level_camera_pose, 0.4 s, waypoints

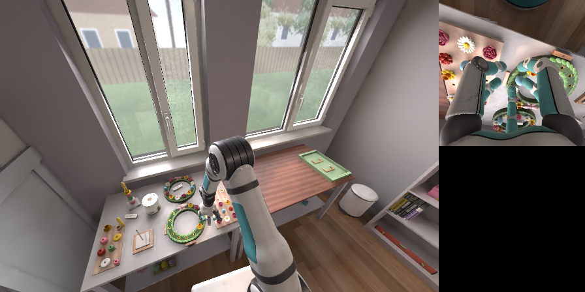R -59 858 474, -1 100 0, -97 -1 25, 44, tips 0 -30 146, 28 -9 146, 17 24 146, -17 24 147, -28 -9 146. Camera 965, 0 57 82, 100 0 0
R485714368499600500403499525044t500500500i500500500m500500500r500500500l500500500

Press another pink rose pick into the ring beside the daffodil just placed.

R521718380500600500402500480044
